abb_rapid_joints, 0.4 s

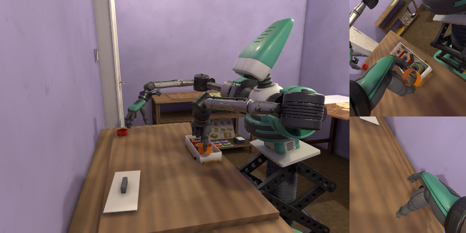R joints 125 60 -112 77 114 -53 -22, 646 -329 919, 1 1 -100, 84 55 1, 96, tips 15 -11 124, 24 104 125, 6 105 126, -10 41 66, -22 39 59. L joints 129 56 -108 120 132 -61 -52, 390 77 922, 0 1 -100, 26 96 1, 49, tips 15 -13 124, 23 -78 125, 6 -77 125, -10 -42 56, -22 -42 51. Torso joints 156. Base. Camera 681 980 1282, -18 -95 -24, -98 19 -3
T_ROB_R: MoveAbsJ [124.9,59.9,-111.9,77.5,114.5,-53.3,-22.4], vmax, fine, tool0;
T_ROB_R: g_MoveTo 96.0;
T_ROB_R: Set_thumb [15.2,-10.7,123.5];
T_ROB_R: Set_index [23.8,104.2,124.8];
T_ROB_R: Set_middle [6.3,104.6,125.5];
T_ROB_R: Set_ring [-10.2,40.7,66.2];
T_ROB_R: Set_little [-21.6,39.2,59.4];
T_ROB_L: MoveAbsJ [129.2,55.9,-108.3,120.3,131.8,-60.8,-52.1], vmax, fine, tool0;
T_ROB_L: g_MoveTo 49.3;
T_ROB_L: Set_thumb [14.6,-13.1,124.4];
T_ROB_L: Set_index [23.3,-78.0,125.4];
T_ROB_L: Set_middle [6.3,-77.0,125.2];
T_ROB_L: Set_ring [-10.3,-42.3,56.2];
T_ROB_L: Set_little [-21.8,-41.6,50.9];
Set_torso [156.4];
Set_base [0.0,0.0,0.0];

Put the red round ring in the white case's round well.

T_ROB_R: MoveAbsJ [120.8,47.1,-113.9,52.3,118.0,-51.9,-20.5], vmax, fine, tool0;
T_ROB_R: Set_thumb [15.5,-11.0,123.3];
T_ROB_R: Set_index [23.8,104.4,124.7];
T_ROB_R: Set_middle [6.3,104.8,125.5];
T_ROB_R: Set_ring [-10.2,40.8,66.4];
T_ROB_R: Set_little [-20.6,39.5,59.6];
T_ROB_L: MoveAbsJ [127.5,46.3,-106.2,116.0,136.4,-62.8,-59.1], vmax, fine, tool0;
T_ROB_L: g_MoveTo 34.4;
T_ROB_L: Set_thumb [15.8,-24.7,123.2];
T_ROB_L: Set_index [22.7,-72.5,124.9];
T_ROB_L: Set_middle [6.3,-70.4,124.0];
T_ROB_L: Set_ring [-10.5,-42.5,56.0];
T_ROB_L: Set_little [-21.1,-40.7,51.6];
Set_torso [154.6];
Set_base [0.1,0.0,0.0];
